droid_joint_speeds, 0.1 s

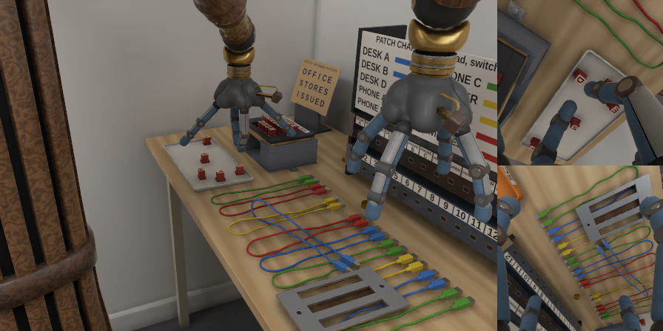R joints 100 91 -122 133 68 -66 -53, 359 -498 217, 0 0 -100, 0 100 0, 195, tips 0 -110 179, 109 0 179, 0 109 179, -109 0 179. L joints -82 73 122 113 -61 -69 19, 484 49 95, 0 1 -100, -50 -87 -1, 22, tips 0 21 179, 146 0 157, 0 -20 179, -146 0 158. Torso joints 517. Camera -273 -792 550, 62 66 -42, 73 -69 0

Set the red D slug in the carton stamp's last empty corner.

[0.00, 0.00, 0.00, 0.00, 0.00, 0.00, -0.01, 0.00, 0.000, 0.000, 0.000, 0.000, 0.000, 0.000, 0.000, 0.000, 0.000, 0.000, 0.000, 0.000, 0.03, -0.15, 0.04, -0.20, 0.06, 0.03, -0.16, 0.89, 0.000, 0.000, 0.000, 0.000, 0.000, 0.000, 0.000, 0.000, 0.000, 0.000, 0.000, 0.000, 0.001]
